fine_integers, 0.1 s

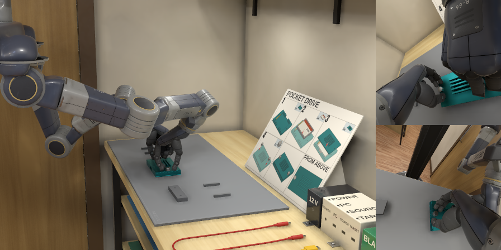R 502 -12 40, -1 0 -100, -89 47 1, 23, tips 15 28 125, 24 66 126, 7 66 125, -10 40 66, -21 39 60. L 500 108 40, 0 0 -100, -97 -22 0, 23, tips 15 -28 124, 24 -66 125, 6 -66 125, -10 -40 66, -21 -39 60. Base. Camera 110 -1536 575, 28 93 -25, 96 -29 0
50248,-1157,4002,16214,-26846,-53,2266,1504,2805,12466,2357,6583,12593,669,6560,12478,-1003,4030,6596,-2106,3877,5971,50027,10795,4009,24564,-19551,49,2265,1470,-2794,12444,2407,-6559,12520,627,-6559,12517,-988,-4032,6571,-2145,-3898,5964,0,0,0

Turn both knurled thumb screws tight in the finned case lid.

50239,-1165,4024,16214,-26848,-47,2234,1494,2733,12405,2357,6581,12595,619,6613,12501,-1007,4034,6600,-2157,3863,5970,50012,10791,4028,24575,-19566,80,2255,1453,-2791,12447,2407,-6590,12520,628,-6583,12523,-993,-4025,6558,-2126,-3904,5913,12,2,0
